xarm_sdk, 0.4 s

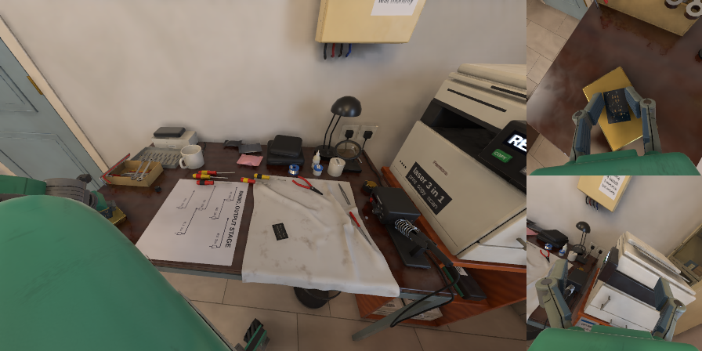R 458 -327 438, 84 54 -7, 53 -79 31, 116. L 97 734 40, 18 54 -82, 95 -31 0, 35. Base. Head 36 40. Camera 108 51 531, 62 45 -64, 59 -81 0
right.set_servo_cartesian([458.3, -326.9, 437.8, 102.8, -71.3, 110.5])
right.set_gripper_position(850)
left.set_servo_cartesian([96.8, 733.9, 39.5, -180.0, -34.4, 71.8])
left.set_gripper_position(255)
base.move(0.0, 0.0, 0.0)
head.move(36.0, 40.0)

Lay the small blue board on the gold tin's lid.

right.set_servo_cartesian([458.3, -327.0, 437.7, 102.8, -71.3, 110.4])
left.set_servo_cartesian([96.4, 733.8, 39.1, -180.0, -34.4, 71.8])
left.set_gripper_position(330)
base.move(0.1, 0.1, 0.0)
head.move(35.9, 40.0)
